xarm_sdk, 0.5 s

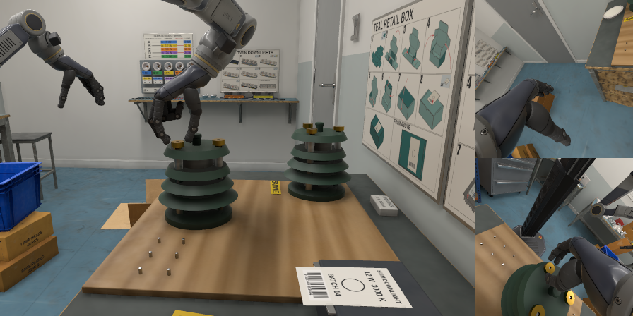R 408 -227 192, 0 0 -100, -80 60 0, 27, tips 15 26 124, 24 68 125, 6 68 125, -10 40 66, -21 39 60. L 436 274 223, 0 0 -100, -100 0 0, 96, tips 15 12 123, 21 -106 124, 4 -106 125, -13 -107 122, -28 -104 102. Base. Camera 1 -786 321, 69 68 -25, 70 -72 0
right.set_servo_cartesian([407.6, -227.1, 192.4, 179.8, 0.1, -126.9])
right.set_gripper_position(236)
right.move_thumb(15.1, 26.0, 123.9)
right.move_index(24.0, 67.7, 125.3)
right.move_middle(6.1, 67.5, 125.0)
right.move_ring(-9.8, 40.3, 65.7)
right.move_little(-21.3, 39.4, 59.5)
left.set_servo_cartesian([435.7, 273.6, 223.5, 179.9, 0.1, -90.0])
left.set_gripper_position(850)
left.move_thumb(15.0, 12.0, 123.1)
left.move_index(21.1, -105.7, 124.2)
left.move_middle(4.0, -106.2, 125.3)
left.move_ring(-12.6, -106.9, 121.5)
left.move_little(-28.2, -104.4, 102.2)
base.move(0.0, 0.0, 0.0)

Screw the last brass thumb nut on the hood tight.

right.set_servo_cartesian([408.2, -226.6, 192.8, 179.7, 0.0, -119.2])
right.set_gripper_position(240)
right.move_thumb(14.9, 25.8, 123.9)
right.move_middle(6.1, 67.4, 125.0)
right.move_ring(-9.8, 40.4, 65.1)
right.move_little(-21.1, 39.5, 59.5)
left.set_servo_cartesian([435.4, 273.8, 223.7, 179.9, 0.0, -90.0])
base.move(-0.1, 0.0, 0.0)
